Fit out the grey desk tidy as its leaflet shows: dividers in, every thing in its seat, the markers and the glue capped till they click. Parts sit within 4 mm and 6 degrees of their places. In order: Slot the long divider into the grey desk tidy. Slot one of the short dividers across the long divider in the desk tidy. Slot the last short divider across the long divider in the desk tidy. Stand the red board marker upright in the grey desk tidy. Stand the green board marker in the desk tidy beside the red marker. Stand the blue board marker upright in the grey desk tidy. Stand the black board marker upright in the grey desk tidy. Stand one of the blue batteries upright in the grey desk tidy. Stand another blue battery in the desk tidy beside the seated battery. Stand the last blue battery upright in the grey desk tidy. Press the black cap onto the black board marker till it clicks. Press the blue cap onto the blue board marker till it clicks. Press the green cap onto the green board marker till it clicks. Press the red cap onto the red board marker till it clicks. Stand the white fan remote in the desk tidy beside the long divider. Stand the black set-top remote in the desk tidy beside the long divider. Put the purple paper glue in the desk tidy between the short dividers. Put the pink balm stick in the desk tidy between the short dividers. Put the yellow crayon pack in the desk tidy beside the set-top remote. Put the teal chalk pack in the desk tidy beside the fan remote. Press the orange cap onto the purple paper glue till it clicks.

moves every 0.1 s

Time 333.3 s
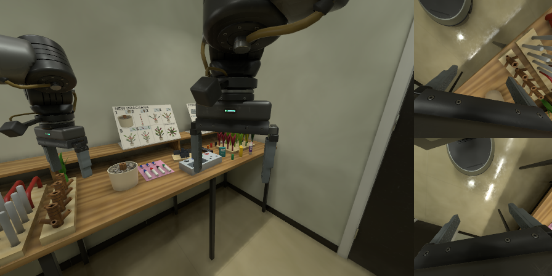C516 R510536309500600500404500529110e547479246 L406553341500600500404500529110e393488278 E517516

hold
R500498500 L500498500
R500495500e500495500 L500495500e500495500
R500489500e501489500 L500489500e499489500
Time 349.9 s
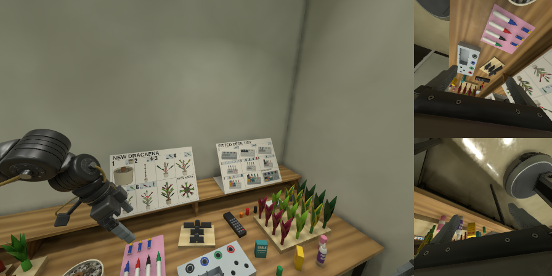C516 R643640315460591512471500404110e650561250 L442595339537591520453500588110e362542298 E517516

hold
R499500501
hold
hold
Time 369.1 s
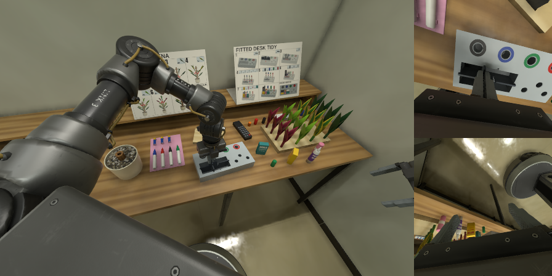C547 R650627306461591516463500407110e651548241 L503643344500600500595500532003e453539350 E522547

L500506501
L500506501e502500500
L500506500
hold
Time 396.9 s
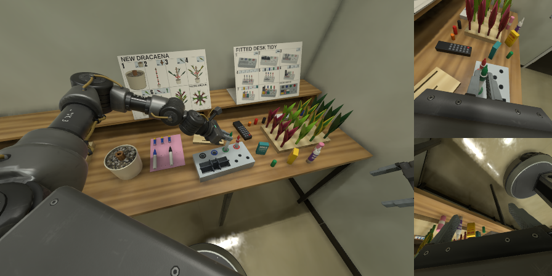C547 R650627306461591515463500407110e651548241 L526624365575562525532500405015e414559348 E522547

L502502501
L502502501500500499500
L500502500501500497500
L498502499501500495500
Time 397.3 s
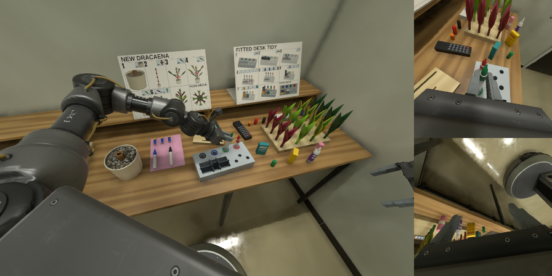C547 R650627306461591515463500407110e651548241 L526625365575561525532500405015e414560348 E522547

L496502498502500494500
L495501498502500495500
L495502498502500495500
L496502499501500495500
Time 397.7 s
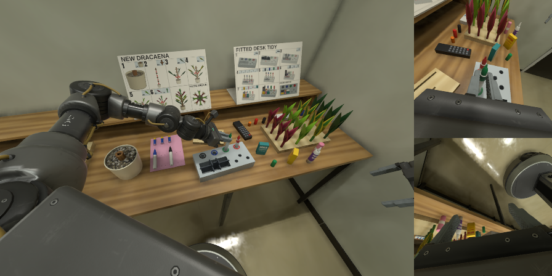C547 R650627306461591515463500407110e651548241 L525626365580554527532500405015e410565346 E522547

L496503499501500495500
L496503498501500495500
L496503498502500495500
L497503499
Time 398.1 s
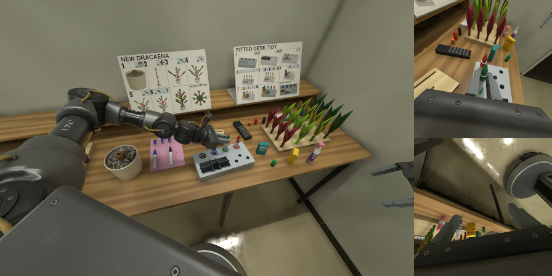C547 R650627306461591515463500407110e651548241 L523627364583548528532500405015e406570344 E522547

L498504499
L500505500
L500506500
L500505500
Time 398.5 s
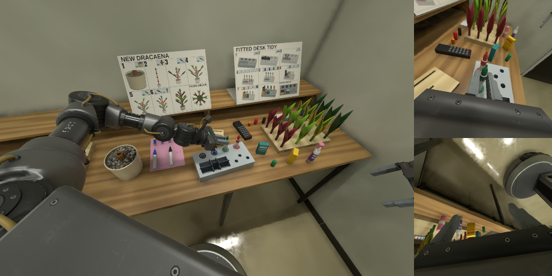C547 R650627306461591515463500407110e651548241 L523629364583547528532500405015e406571343 E522547

L500505500
L500505500
L500505500
L500505500
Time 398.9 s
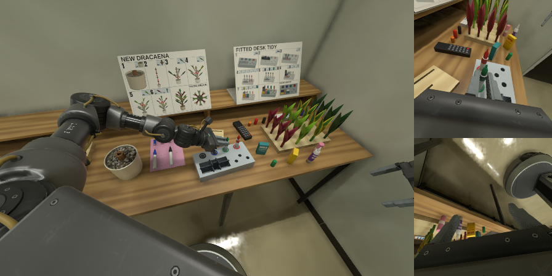C547 R650627306461591515463500407110e651548241 L523631364583547528532500405015e406573343 E522547

L500505500
L499505499
L499504500
L500503500
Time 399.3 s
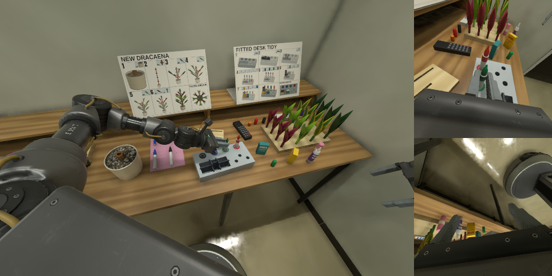C547 R650627306461591515463500407110e651548241 L523633364584547528532500405015e406574343 E522547

L500503500
L500503500500500500500
hold
hold
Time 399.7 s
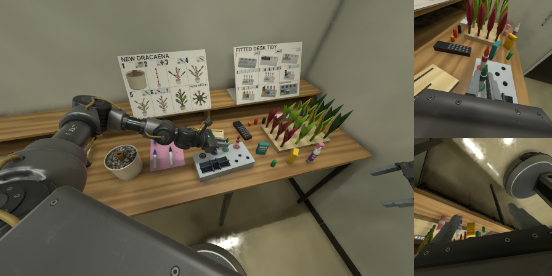C547 R650627306461591516463500407110e651548241 L523633364584546528532500405015e406574343 E522547

L500500500500500500500
hold
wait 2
L500500500500500500511
hold
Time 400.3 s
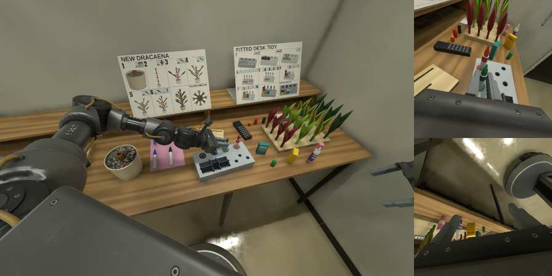C547 R650627306461591515463500407110e651548241 L523633364584546528532500405015e406574343 E522547

hold
hold
hold
L492495497
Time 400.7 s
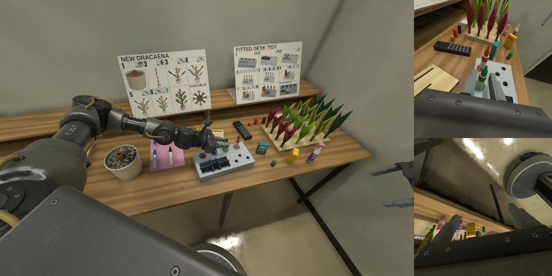C547 R650627306461591515463500407110e651548241 L523633364584546528532500405026e406575343 E522547

L482487494
L475479494497498502500
L475473498492495504500
L470478502485491507500
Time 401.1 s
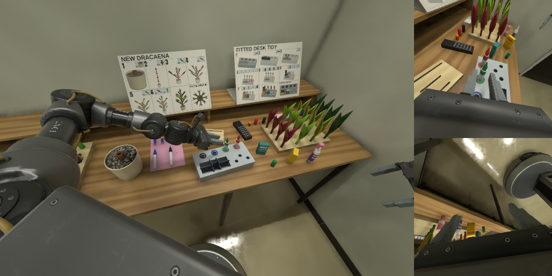C547 R650627306461591515463500407110e652548241 L513624362581551529536495407026e399568341 E522547

L462491505479487510500
L453502506476484512500e485466494
L449507506474482513500e488470494
L449509504474482514500e491475495
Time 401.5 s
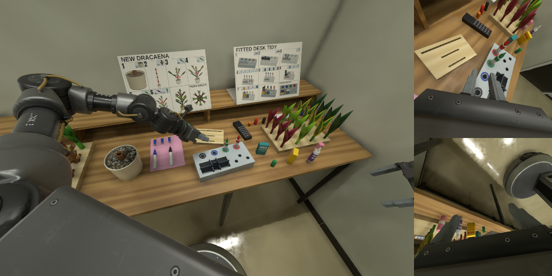C547 R650627306461591515463500407110e651548241 L495625364566571524558473423026e392555338 E522547

L449510503474482515503e494479495
L449509502474482515500
L448510502474481515500
L449508501474481515500
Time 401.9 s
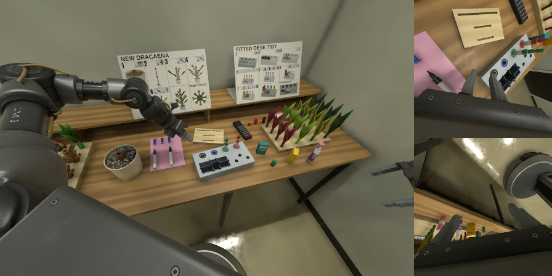C547 R650627306461591515463500407110e651548241 L475628365546588510580464452029e388548336 E522547

L449508500475481516500
L450507499475481516500
L451505498475481516500e508490505
L451505498475481516500e511492507
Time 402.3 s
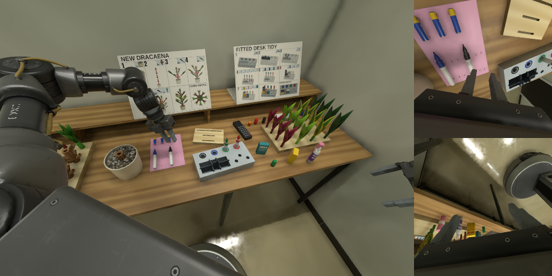C547 R650627306461591515463500407110e651549241 L455631364527595487595471486029e390545337 E522547

L450505497475481516500e516494509
L451508497476482516500
L454510497476482516500e528499515
L464517497481486513500e529503515
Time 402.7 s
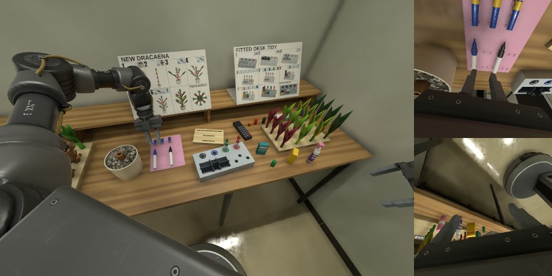C547 R650627306461591515463500407110e651549241 L436635363514591461598492517029e397544341 E522547

L476523498488491509500
L488522499494496505500
L495516499
L499513500
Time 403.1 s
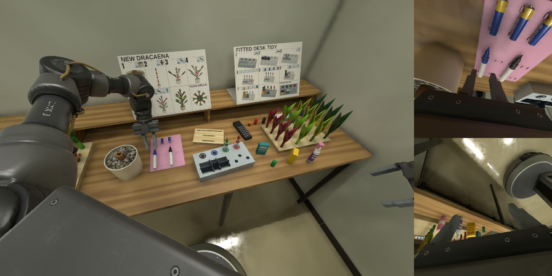C547 R650627306461591515463500407110e651548240 L431642362511588454597500523029e403548344 E522547

L500516500
L500515500
L500513500
L500507500
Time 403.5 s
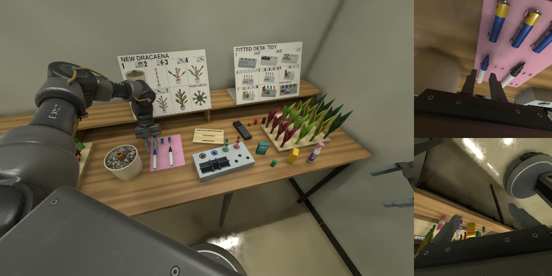C547 R650627306461591515463500407110e651548240 L431648362511588454597500523029e405552345 E522547

L500503500
hold
hold
L501506500
L501513500500499500500
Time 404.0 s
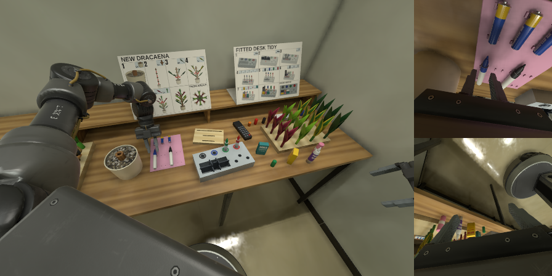C547 R650627306461591515463500407110e651549241 L431650362511588454597500523029e405553345 E522547

L501516500
L501514500
L501508500
L500503500500500500471
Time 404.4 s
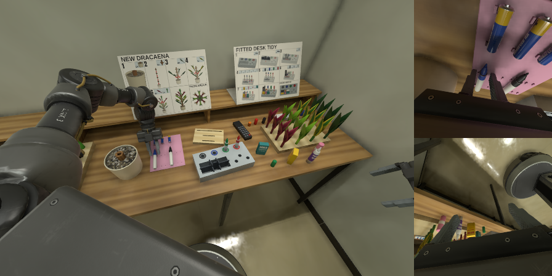C547 R650627306461591515463500407110e651548241 L432655362511588454597500524029e407556345 E522547

L500500500
hold
hold
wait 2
L500498500
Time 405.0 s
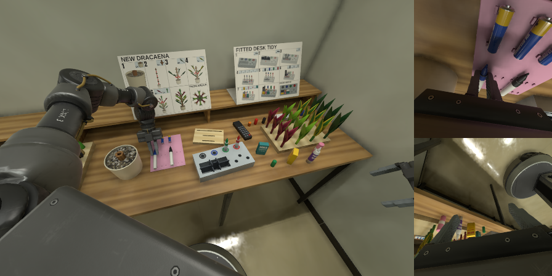C547 R650627306461591515463500407110e651548241 L432655362511588454597500524015e407556346 E522547

L500492500
L501483500501501500500
L509471498504503497500
L518463495508507494500
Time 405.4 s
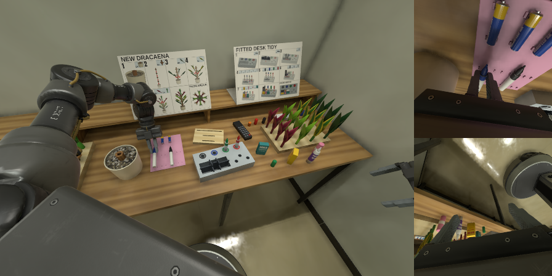C547 R650627306461591515463500407110e651548240 L433648362511589456598498522015e404552344 E522547

L530465495514513490500
L539472499519517487500
L545478501521519486500
L547480503522520486500e487489492
